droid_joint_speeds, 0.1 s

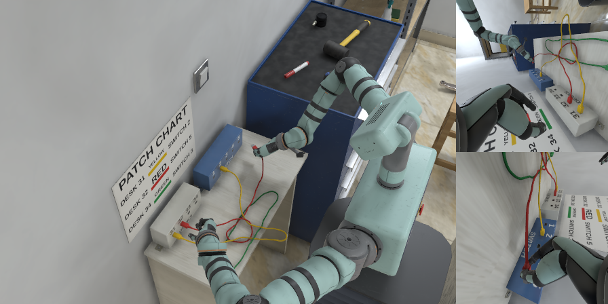R joints 83 63 -123 108 -12 -47 84, 521 -259 862, 66 -34 -67, 45 89 -1, 3, tips 13 28 104, 13 50 106, 6 37 53. L joints 95 92 -111 122 -13 2 41, 487 248 1033, 76 -3 -65, 2 100 -3, 16, tips 13 -20 104, 13 -59 105, 5 -37 62. Torso joints 287. Camera 8 892 2310, 32 -57 -76, -88 -48 -1

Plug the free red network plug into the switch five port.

[-0.20, 0.29, 0.19, -0.29, -1.66, 0.97, 0.46, 1.00, 0.000, 0.000, 0.000, 0.000, 0.000, 0.000, 0.000, 0.000, 0.000, -0.01, -0.01, 0.01, 0.00, 0.00, -0.01, 0.00, 0.81, 0.000, 0.000, 0.000, 0.000, 0.000, 0.000, 0.000, 0.000, 0.000, 0.002]
